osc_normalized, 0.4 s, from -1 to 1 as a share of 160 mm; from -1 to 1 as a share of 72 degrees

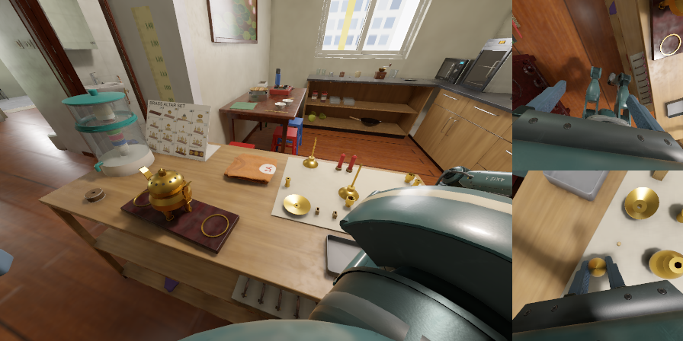R 74 -639 37, 12 45 -88, 97 -25 0, 29. L 314 159 355, 0 0 -100, 0 -100 0, 110. Base. Head -37 36. Camera 99 -53 522, 65 -49 -59, -60 -80 0

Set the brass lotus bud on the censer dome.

[0.251, 0.247, 0.285, 0.002, 0.005, 0.000, 0.59, 0.000, 0.000, 0.000, 0.000, 0.000, 0.000, -1.00, 0.000, 0.000, 0.000, 0.000, 0.000]
